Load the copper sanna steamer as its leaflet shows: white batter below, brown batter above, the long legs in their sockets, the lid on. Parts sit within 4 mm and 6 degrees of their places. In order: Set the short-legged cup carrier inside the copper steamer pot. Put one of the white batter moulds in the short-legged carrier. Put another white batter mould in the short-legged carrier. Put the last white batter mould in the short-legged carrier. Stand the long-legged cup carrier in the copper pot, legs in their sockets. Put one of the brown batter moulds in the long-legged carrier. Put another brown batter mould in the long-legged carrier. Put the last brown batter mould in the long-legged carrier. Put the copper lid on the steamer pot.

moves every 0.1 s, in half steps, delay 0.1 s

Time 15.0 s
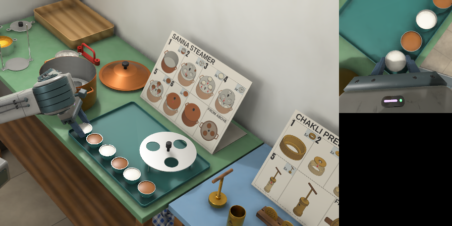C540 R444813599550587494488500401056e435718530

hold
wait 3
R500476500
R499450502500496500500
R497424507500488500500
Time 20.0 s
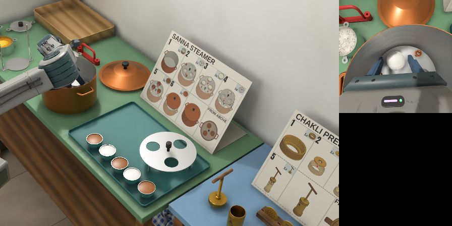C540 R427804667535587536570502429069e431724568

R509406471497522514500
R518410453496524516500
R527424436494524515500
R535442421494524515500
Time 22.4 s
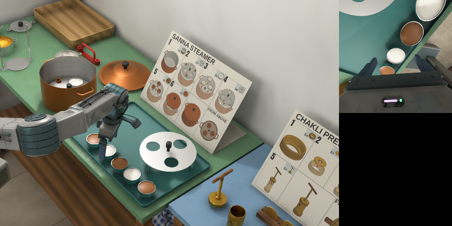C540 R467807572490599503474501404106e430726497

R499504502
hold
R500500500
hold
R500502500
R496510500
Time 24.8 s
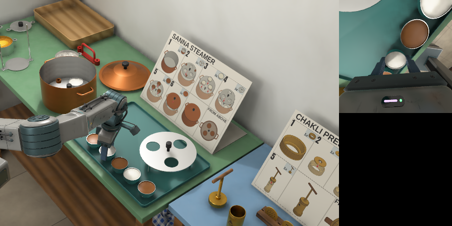C540 R466814573490599503474501404056e431728498

R489432513500496500500
R479422526500492500500
R468418543500490500500
R456424558499490502500
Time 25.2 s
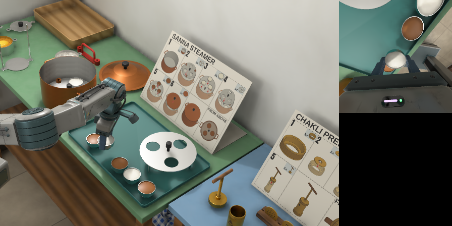C540 R464801575491599503476501403056e428721499

R450432568499488502500
R446440573500488500500
R443444574500490500500
R442450578502490501500
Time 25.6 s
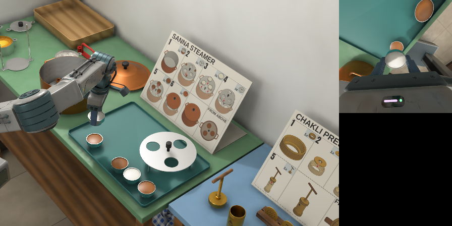C540 R454786589490600502485500401056e428713507

R441458580502488501500
R438462581500488500500
R438468583500490500500
R437474585502490501500
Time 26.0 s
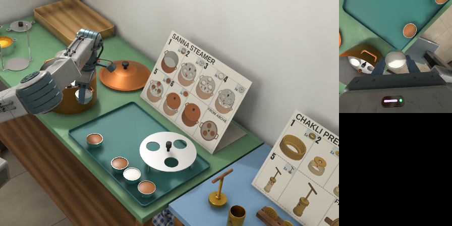C540 R443777604490599502492501400056e428707520

R437480585502488501500
R434488586500488500500
R434498586500490500500
R437510585500490500500
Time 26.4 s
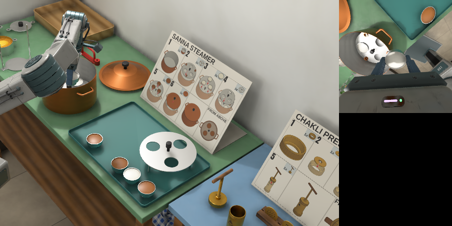C540 R429772622490599501500501400056e428705537

R440526582500490500500
R442542578502490501500
R450562567502490501500
R460576553503488499500
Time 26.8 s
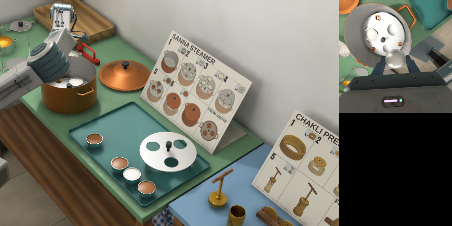C540 R414777642490599500508500400056e427709555

R475588537501490498500
R485590522500490500500
R492576510
R497554503502496501500
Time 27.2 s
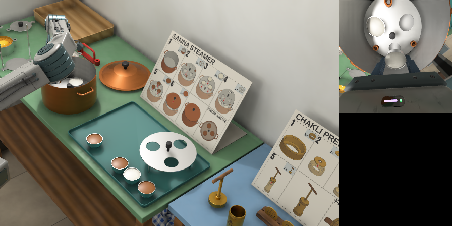C540 R408795651490599499517500401056e429718567

R500530500
R501514498
hold
hold
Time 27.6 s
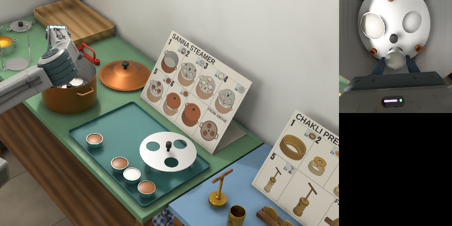C540 R407804651490599499518501402056e430722568

hold
R500512500
R499524497
R499526497
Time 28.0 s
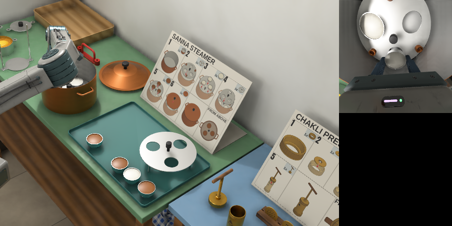C540 R407804651490599499518501402056e430723568

R500522500
R500520500
R500518500
R500512500
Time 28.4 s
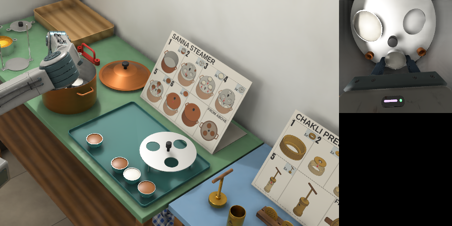C540 R407810651490599499518501402056e431725569

R500506500
R500504500
R500502500
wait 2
R500502500500500500513
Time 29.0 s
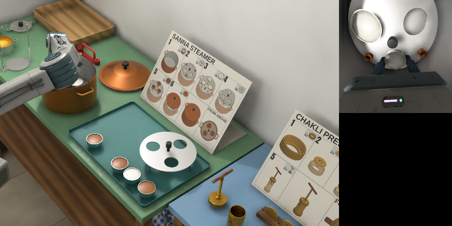C540 R407811651490599499518501402056e431726570

hold
R500500500
hold
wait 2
R500476500
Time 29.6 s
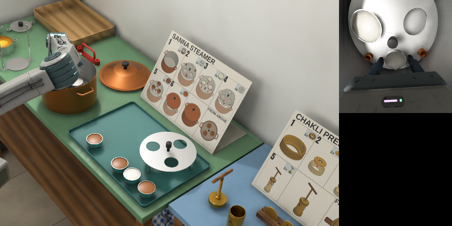C540 R407811651490599499518501402069e431726570

R500448500
R500420500
R501406496499502497500
R513400484498506495500
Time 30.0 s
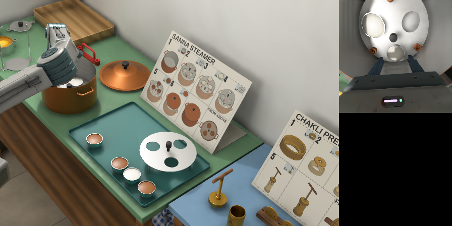C540 R407799651490600499518501402069e430721568

R526408467497510490500
R543430444498514489500
R556452428497514486500
R567470417497516486500
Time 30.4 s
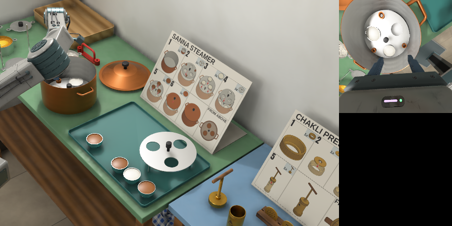C540 R414782642498600499510499400069e426709559

R570482414496516483500
R571490412496516483500
R571494412495514485500
R569498411497514486500
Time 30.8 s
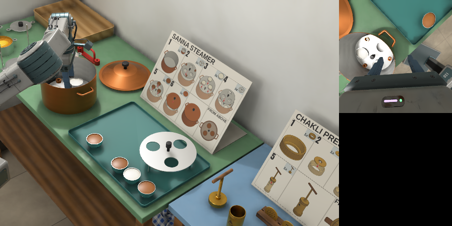C540 R429778623509599496498496400069e424700542

R569502411498516484500
R569506411496516483500
R571510412495516485511
R571512412495516485500
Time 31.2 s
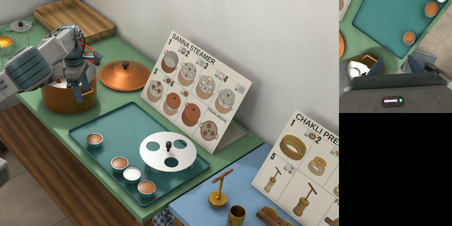C540 R444779604519598492486495401069e420696528

R569514411498516484500
R568516413498516484500
R568518413496516483500
R568522413496514483500
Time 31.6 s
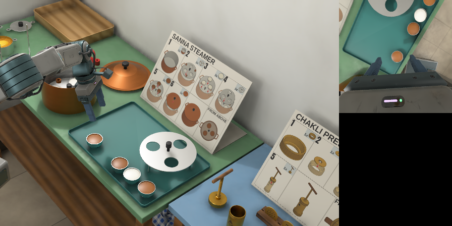C540 R457782588528595488475495403080e416694517

R568524413496514483500
R568528413498516484500
R566532414497516486500e504518467
R564538418496516483500e509524471
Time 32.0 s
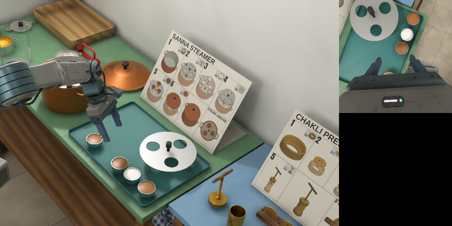C540 R474788567538591481463496407080e415695509

R562544419496516483500
R556552428498516484500
R548558437497514486500
R531556460496510488500
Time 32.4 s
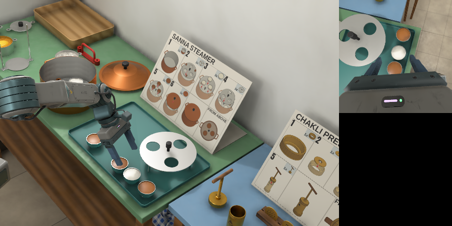C540 R486798550545586474452499413080e417701503

R515548482497506492500
R505530493500504496500
R501514498
hold
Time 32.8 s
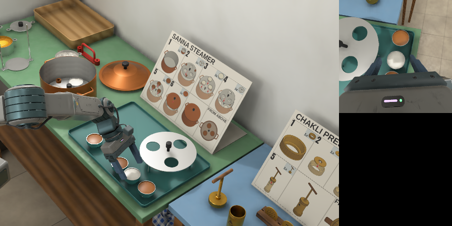C540 R490807546548583471448501415080e422707503

hold
hold
R503510499
R506522496
R505528498
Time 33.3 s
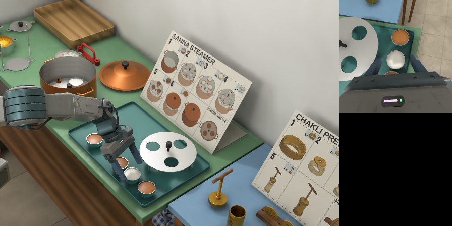C540 R489807546548583471448501415080e423708503

R503524499
R500514500
hold
hold
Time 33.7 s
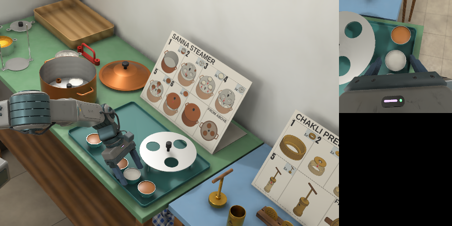C540 R490813546548583471448501415080e425711503

R500500500500498500460
R500500500500498500460
R498500499500500500460
R498498499500500500490
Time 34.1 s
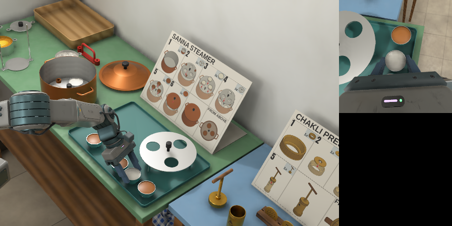C540 R490813546548583472448501414056e425711503

R500498500500500500490
R500500500500500500490
R500500500
hold
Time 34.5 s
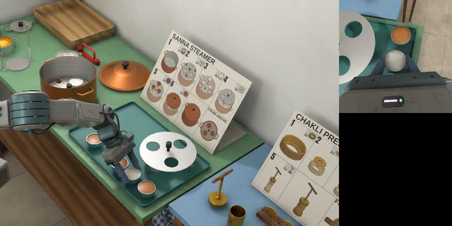C540 R490813546548583472448501414056e425711503

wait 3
R500476500
R499450504
R491426512
R483414526
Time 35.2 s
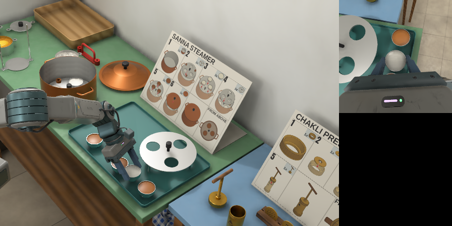C540 R490807546548583472448501414056e422708502

R474412544
R464416559
R456428573
R449438581
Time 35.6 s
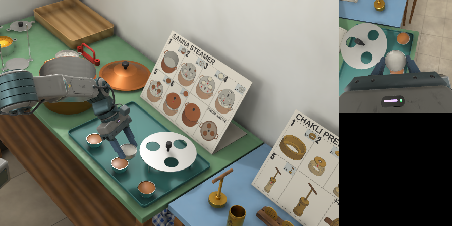C540 R485789554548583472448501414056e415697507

R447446587
R446452588500498500500
R445458590
R444464590
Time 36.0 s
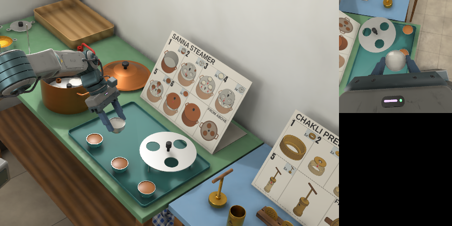C540 R474777572549583472449501414056e412690517

R442470593
R442474593
R443478596
R441482595
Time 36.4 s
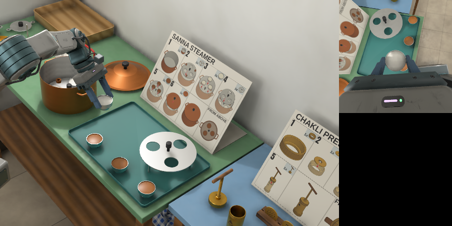C540 R462770592549583472449500414056e412688530

R441488595501498503500
R441492595
R441498595
R441504597
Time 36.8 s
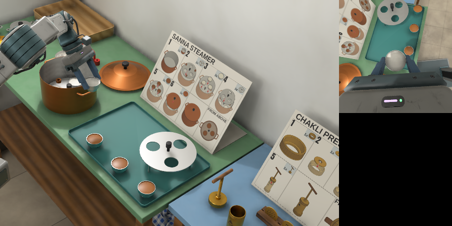C540 R449767612548583472450500414056e414690546

R439514594
R443526591
R451546582
R459564568
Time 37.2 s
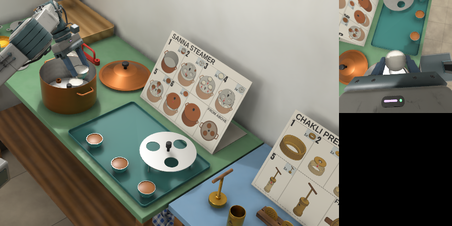C540 R437770632548583472450500414056e414696565

R476574540
R490578515
R499578502
R500576500
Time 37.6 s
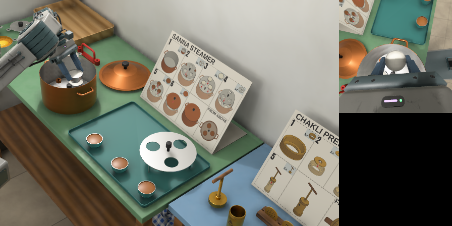C540 R431785642548583472450500414056e416706577

R500566500
R501554498e505522515
R500534500
R500516500
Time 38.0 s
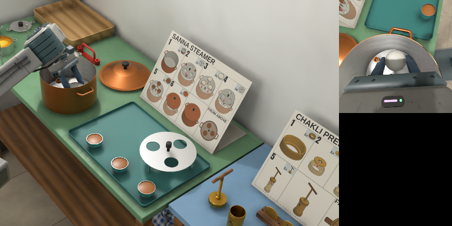C540 R431800642548583473450501414056e419713581

R500504500
hold
hold
R503510499501498498500
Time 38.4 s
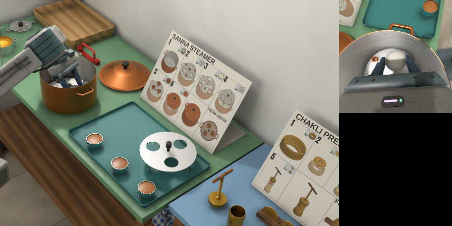C540 R431802642548583473450501413056e419714581

R505522498
R504526500
R500524500
R500520500
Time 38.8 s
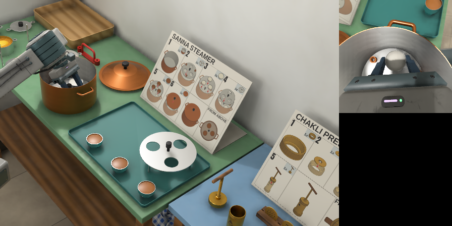C540 R432806642549583473451501413056e420716582

R500516500
R500512500
R500508500
R500504500
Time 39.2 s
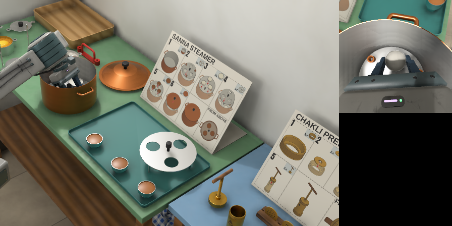C540 R432810642549583474451501413056e420718583

hold
hold
R500500500500500500513
hold
hold
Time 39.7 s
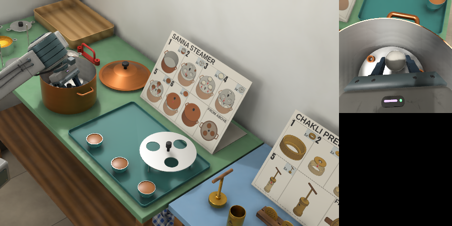C540 R432810642549583474451501413068e420718583

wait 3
R499476497
R498450499
R498422499
R500406500
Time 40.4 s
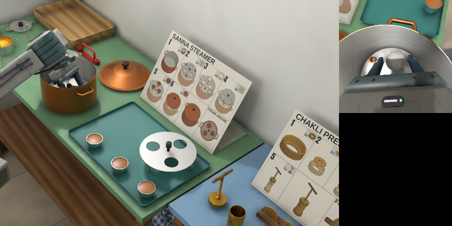C540 R432807642549583473451501413069e420715582

R500394500
R503396497
R524410482498498499500
R548428459498496499500
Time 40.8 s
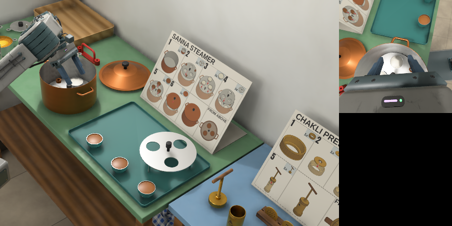C540 R432784642549583474451502413069e416705576

R568452443500494500500
R579474436500494500500
R584488434499494497500
R585494432499494497500
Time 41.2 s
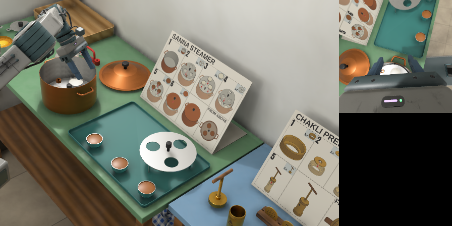C540 R442773633550583475454501411069e417698562

R583496431501494498500
R583500430500492500507e508490436
R585504432498492499500
R583506431499494497500
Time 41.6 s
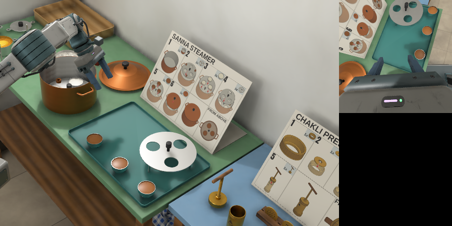C540 R463772616552582477459501409074e419696547

R583508431501494498500
R583510431501494498500
R585512432499494497500
R585516432498492499500
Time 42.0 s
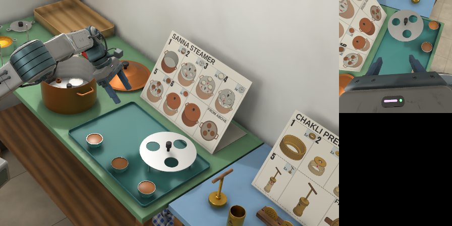C540 R480774601554582480463501407076e421697535

R580518433500492500500
R580520433501494498500
R580524433499494497500
R579528434499494497500
